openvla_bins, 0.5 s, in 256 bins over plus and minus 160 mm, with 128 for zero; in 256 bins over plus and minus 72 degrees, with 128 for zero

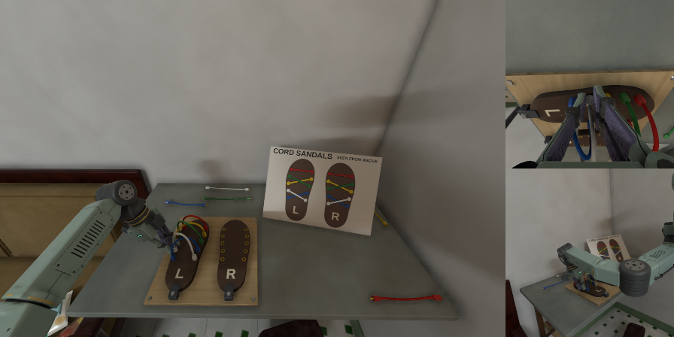R -277 260 628, 34 78 53, 3 -57 82, 12. Base. Camera 611, 0 -84 -54

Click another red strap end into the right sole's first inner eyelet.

127 126 127 128 128 128 58 128 128 128
